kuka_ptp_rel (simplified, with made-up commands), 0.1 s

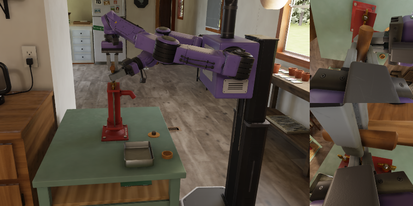R joints 102 35 72 116 -142 -59 105, 583 10 294, 83 42 -37, 45 -89 0, 9. L joints 100 5 100 55 -39 -133 15, 580 9 340, 0 0 -100, -100 -8 0, 23. Torso joints 728. Base. Camera 453 1287 616, -5 -94 -33, -100 5 2

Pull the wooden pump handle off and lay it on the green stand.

R: PTP_REL {A1 0.05, A2 0.07, A3 0.02, A4 0.16, A5 0.03, A6 -0.11, A7 0.05}
R: GRIP(0.0)
L: PTP_REL {A1 0.62, A2 -0.39, A3 0.49, A4 -0.72, A5 0.96, A6 -1.35, A7 0.72}
L: GRIP(0.5)
